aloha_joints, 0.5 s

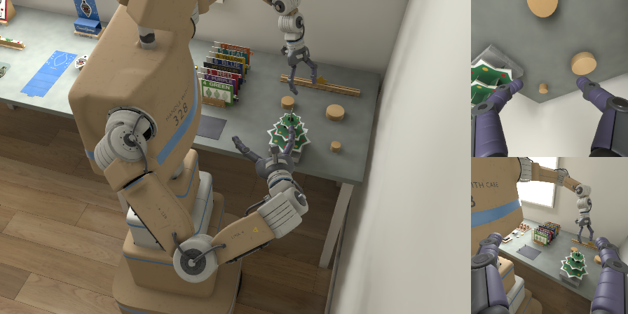R joints 54 38 -35 95 -74 49 129, 329 -88 390, -36 93 -7, 93 36 5, 126, tips 0 -74 146, 0 74 147. L joints 93 71 -109 101 -49 2 -12, 421 398 145, 32 -27 -91, 65 76 0, 74, tips 0 46 146, 0 -45 147. Torso joints 517. Base. Camera 400 -905 1293, -11 63 -77, 98 17 0
[1.618, 1.247, -1.901, 1.769, -0.851, 0.031, -0.204, 0.59, 0.000, 0.046, 0.146, 0.000, -0.045, 0.147, 0.950, 0.656, -0.610, 1.654, -1.297, 0.848, 2.256, 1.00, 0.000, -0.074, 0.146, 0.000, 0.074, 0.147, 0.517, 0.000, 0.000, 0.000]

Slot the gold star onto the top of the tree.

[1.533, 1.301, -1.872, 1.519, -0.783, 0.047, -0.102, 0.59, 0.000, 0.046, 0.145, 0.000, -0.046, 0.146, 0.951, 0.655, -0.611, 1.653, -1.298, 0.849, 2.255, 1.00, 0.000, -0.074, 0.146, 0.000, 0.074, 0.147, 0.517, 0.000, 0.000, 0.000]
